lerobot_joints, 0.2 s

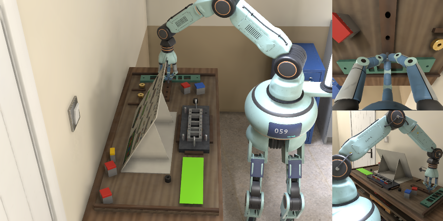R joints 111 47 84 8 51 4, -225 -548 62, 0 0 -100, -50 -87 0, 5, tips 0 -11 146, 9 5 146, -9 5 146. Torso joints 286. Base. Camera 1689 -372 1165, -82 -8 -56, -8 100 -3
{"j1.pos": 110.7, "j2.pos": 47.3, "j3.pos": 84.3, "j4.pos": 8.4, "j5.pos": 51.0, "j6.pos": 3.8, "grip.pos": 4, "thumb_x.pos": 0.0, "thumb_y.pos": -10.6, "thumb_z.pos": 145.8, "index_x.pos": 9.1, "index_y.pos": 4.8, "index_z.pos": 146.0, "middle_x.pos": -9.4, "middle_y.pos": 5.0, "middle_z.pos": 146.2, "t1.pos": 286.5, "forward.pos": 0.0, "left.pos": 0.0, "turn_left.pos": 0.0}

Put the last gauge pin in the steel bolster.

{"j1.pos": 110.9, "j2.pos": 45.5, "j3.pos": 83.7, "j4.pos": 8.1, "j5.pos": 53.4, "j6.pos": 4.0, "grip.pos": 0, "thumb_x.pos": 0.0, "thumb_y.pos": -3.2, "thumb_z.pos": 141.9, "index_x.pos": -0.8, "index_y.pos": -0.1, "index_z.pos": 140.2, "middle_x.pos": 0.6, "middle_y.pos": -0.7, "middle_z.pos": 140.3, "t1.pos": 286.5, "forward.pos": -0.1, "left.pos": 0.0, "turn_left.pos": 0.0}
